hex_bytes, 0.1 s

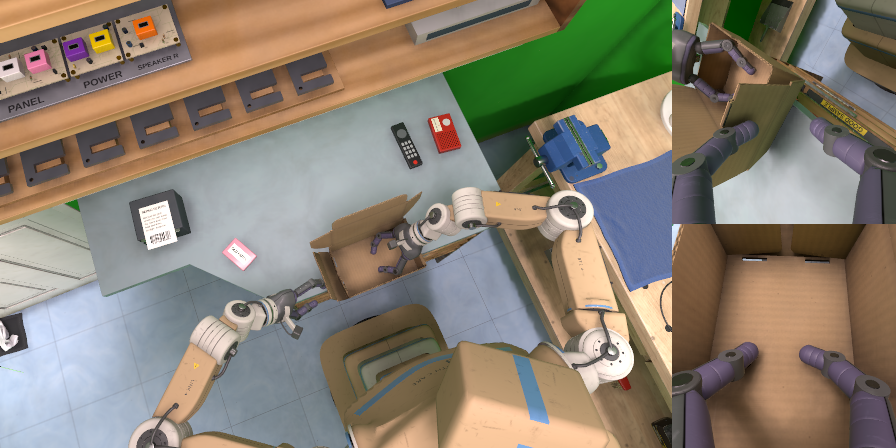R 123 1191 208, -59 77 -25, -37 2 93, 34, tips 0 -30 145, 0 21 144. L -36 1119 102, 69 66 29, -37 67 -65, 43, tips 0 30 146, 0 -29 146. Base. Camera 2087, 1 97 25, 100 -1 0

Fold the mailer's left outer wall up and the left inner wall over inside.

800800800800800800AAC8008008008008008007C075584F77E7FEA27A43800800800800800800800800800
